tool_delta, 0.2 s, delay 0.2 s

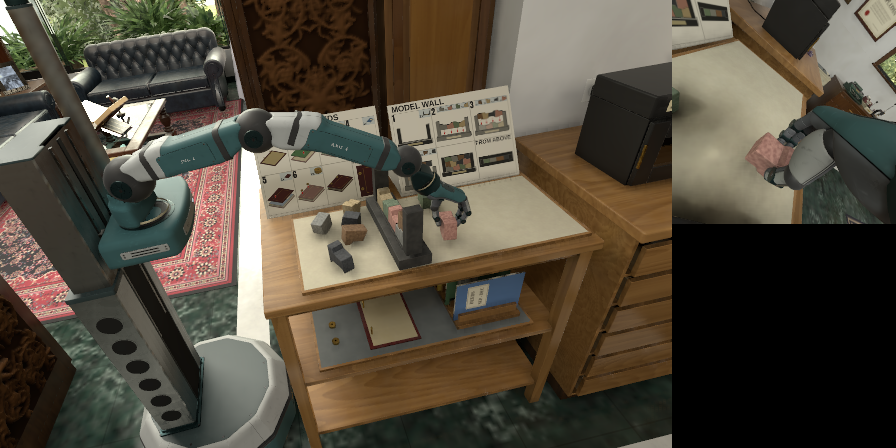R 239 657 868, 3 100 2, 100 -3 0, 32, tips 15 20 125, 24 66 126, 6 67 126. Base. Camera 733, -6 59 81, 99 11 0

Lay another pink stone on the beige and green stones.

R540453447460501492485t501512498i499495498m500494498
